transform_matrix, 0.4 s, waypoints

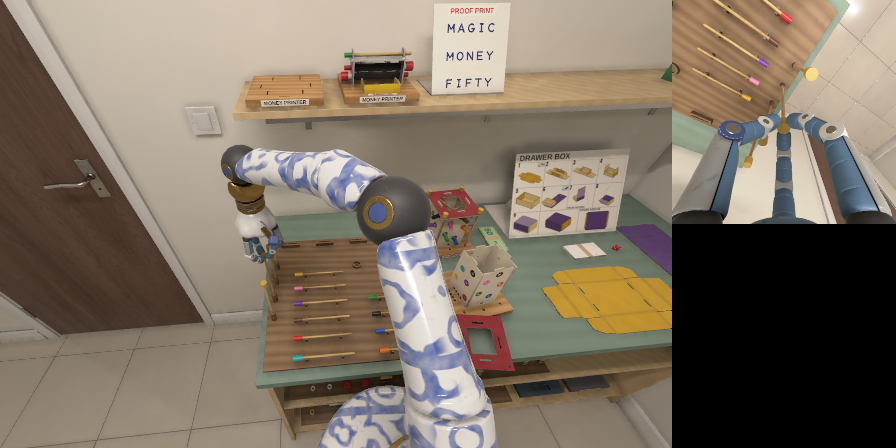R 501 316 1016, -4 0 -100, -10 100 0, 10, tips 0 -13 147, 11 6 147, -12 7 146. Base. Head -2 43. Camera 23 149 1563, 73 -2 -68, -3 -100 0
matrix: -0.995 -0.096 -0.042 0.501 -0.096 0.995 -0.002 0.316 0.042 0.002 -0.999 1.016; gripper: 0.010; thumb: 0.000 -0.013 0.147; index: 0.011 0.006 0.147; middle: -0.012 0.007 0.146
base: 0.000 0.000 0.000
head: -0.029 0.753

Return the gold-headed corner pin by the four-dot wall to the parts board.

matrix: -0.995 -0.096 -0.041 0.501 -0.096 0.995 -0.002 0.317 0.041 0.002 -0.999 1.006; gripper: 0.000; thumb: 0.001 -0.004 0.142; index: 0.002 -0.002 0.141; middle: -0.005 0.002 0.143
head: -0.030 0.753
